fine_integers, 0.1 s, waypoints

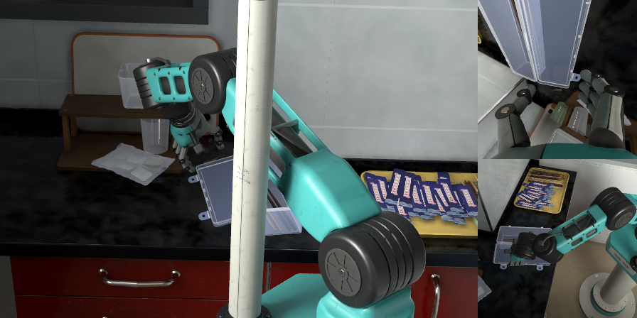R 262 618 133, 51 5 -86, -79 42 -44, 65, tips 0 -41 122, 19 39 123, 0 39 123, -19 39 123. Camera -815 -529 924, 64 62 -45, 70 -71 3
26223,61788,13257,-14451,22152,-3295,6528,0,-4074,12235,1935,3905,12328,0,3934,12329,-1935,3934,12329

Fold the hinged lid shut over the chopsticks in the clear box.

25656,61833,9250,-15150,21815,-4720,6769,0,-4206,12222,1935,3963,12322,0,4047,12323,-1935,4047,12323
